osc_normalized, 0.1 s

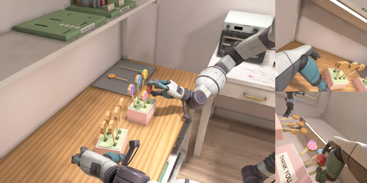R 662 -170 152, 98 -16 -8, 15 49 86, 35, tips 23 19 142, 23 97 144, 9 52 90. L 778 296 162, -2 -82 -57, -100 3 0, 119, tips 21 14 152, 30 -130 154, 6 -130 154. Base. Camera 622 886 786, 7 -85 -53, -99 -11 3

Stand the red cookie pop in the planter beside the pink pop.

[0.000, 0.000, 0.000, 0.000, 0.000, 0.000, 0.38, 0.000, 0.000, 0.000, 0.000, 0.000, 0.000, 0.000, 0.000, 0.000, 0.000, 0.000, 0.000, 0.000, 0.000, 0.000, -1.00, 0.000, 0.000, 0.000, 0.000, 0.000, 0.000, 0.000, 0.000, 0.000, 0.000, 0.000, 0.000]
